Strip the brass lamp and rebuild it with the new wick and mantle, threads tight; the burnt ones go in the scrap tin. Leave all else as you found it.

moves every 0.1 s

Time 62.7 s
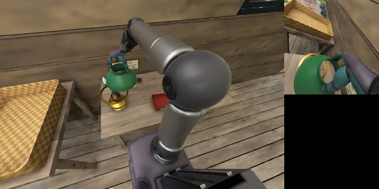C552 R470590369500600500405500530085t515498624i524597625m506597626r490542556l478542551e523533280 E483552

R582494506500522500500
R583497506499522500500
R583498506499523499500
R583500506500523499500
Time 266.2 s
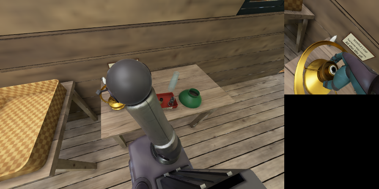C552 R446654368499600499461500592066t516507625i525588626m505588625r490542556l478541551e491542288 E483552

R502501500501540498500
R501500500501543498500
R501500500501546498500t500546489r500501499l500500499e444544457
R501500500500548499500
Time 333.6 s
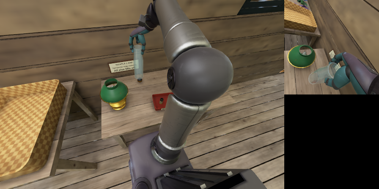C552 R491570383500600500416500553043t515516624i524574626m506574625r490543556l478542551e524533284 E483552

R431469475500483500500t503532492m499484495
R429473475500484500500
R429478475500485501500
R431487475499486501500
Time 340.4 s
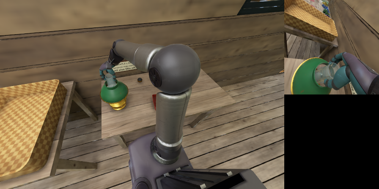C552 R447611369500600500403500524049t516512625i525576626m507576625r490543556l478542551e516535292 E483552

R501498500500499500500t500487500i499517500m500516500r500497503l501497503
R501493499t499491500i499512500m500512500r500499505l501498505
R502486499t499497500r500499503l500499503
R502474499r500500502l500500502
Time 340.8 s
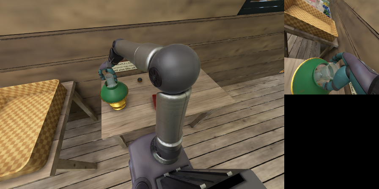C552 R447609369500600500403500523074t515502625i523591626m507591625r490541561l478539555e516535292 E483552

R502465500r500500502l500500502
R504463504r500500502
R508467509r500500502l501500502
R516480522500502500500i500499500r500500502
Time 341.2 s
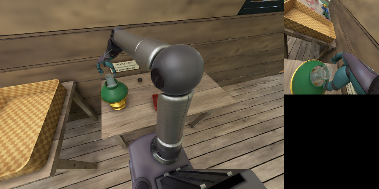C552 R447598370500600500403500523073t515503625i523591626m507591625r490541563l478539557e517535291 E483552

R524494534500504500500r500500502l500500502
R531511546500507500500r500500502l500500502
R536524552500510500500
R539533555500511500500r500499501
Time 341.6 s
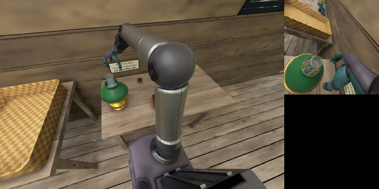C552 R456600384500600500405500530073t515503625i523590626m507591625r490541565l478539560e516537298 E483552

R539538555500511500500
R538542554501511500500
R537544553501511500500
R536546551501512500500
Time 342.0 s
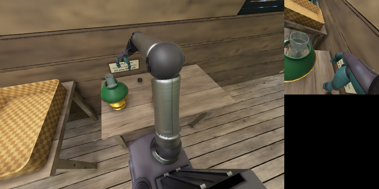C552 R469613402500600500409500542073t515503625i523590626m507591625r490540566l479539560e515542311 E483552

R535547550501512500500
R534550549500511500500e499527541
R533551548500511500500
R532553547501511500500
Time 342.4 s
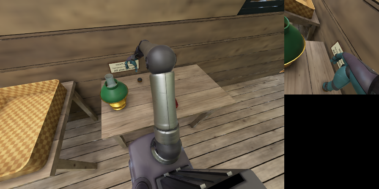C552 R480630419500600499416501554073t515503625i523590626m507591625r490540566l479539560e515551325 E483552

R531555545501512500500
R530558542501512500500
R527560539501511500500
R523560532501509500500
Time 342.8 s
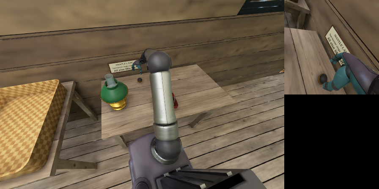C552 R490650434500600500423501564073t515503625i523590626m507591625r490540566l479539560e517564338 E483552

R517557524
R510546513501503500500
R505534506
R502519501500501500500
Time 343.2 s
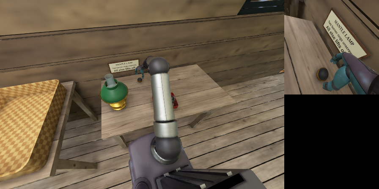C552 R495667440500600500427500568073t515503625i523590626m507591625r490540566l479539560e520574346 E483552

hold
R500502499
hold
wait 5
R499499499
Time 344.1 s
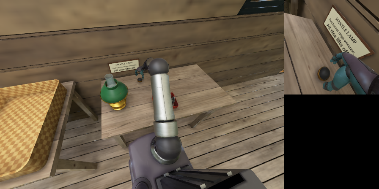C552 R495669441500600500427500568073t515503625i523590626m507591625r490540566l479539560e520575347 E483552

hold
hold
hold
hold
R500507499e497505502
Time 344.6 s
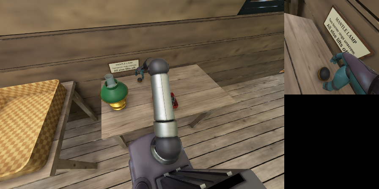C552 R494669441500600500427500568073t515503625i523590626m507591625r490540566l479539560e520575347 E483552

R500515499e498509504
R500524498e500513507
R501527498e502515508
R501524499e502513507
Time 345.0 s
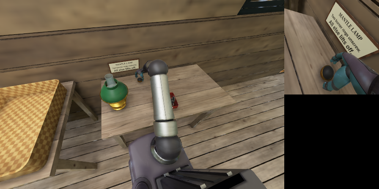C552 R494677440500600500427501568073t515503625i523590626m507591625r490540566l479539560e520578348 E483552

R501518499e501511506
R500510499
hold
hold
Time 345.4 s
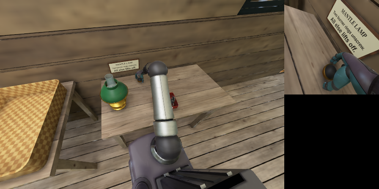C552 R494680440500600500427500568073t515503625i523590626m507591625r490540566l479539560e520581350 E483552

hold
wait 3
Rt500510500i500490500m500488500
hold
R501499499501499500500t500509500i500490500m500488500
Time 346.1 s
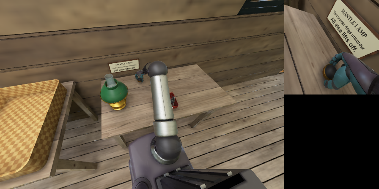C552 R494680440500600500427500568055t515511625i523581626m507580626r490540566l479539560e520581350 E483552

Rt500509500i500491500
Rt500509500i500495500m500494500
Rt500499499i500499499m500498499
Rt501505499i500497499m499496498r500500499l500500499
